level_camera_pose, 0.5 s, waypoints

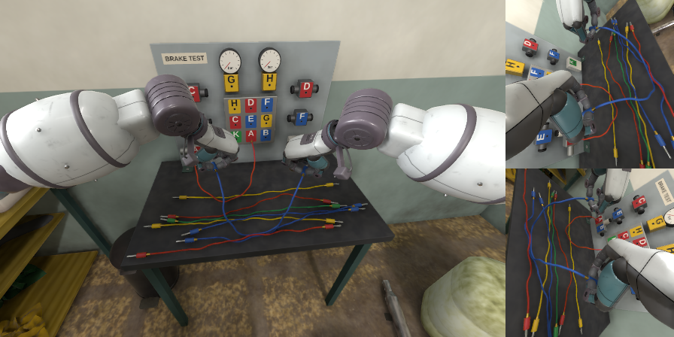R 151 374 462, 26 91 31, -83 4 55, 0, tips 24 43 133, 28 70 136, 9 56 79. L -112 363 470, -32 91 28, -82 -13 -55, 0, tips 23 -43 134, 27 -70 136, 9 -56 79. Base. Head -3 38. Camera 557, 0 62 79, 100 0 0
R538594366526591531417504555000t500500500i500500500m500500500 L472591367468591528418487445000t500500500i500500500m500500500 B500500500 E500500

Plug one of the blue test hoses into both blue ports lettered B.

R523591372524591534407512534000t502512495i502489494 Lt500495498i501507496
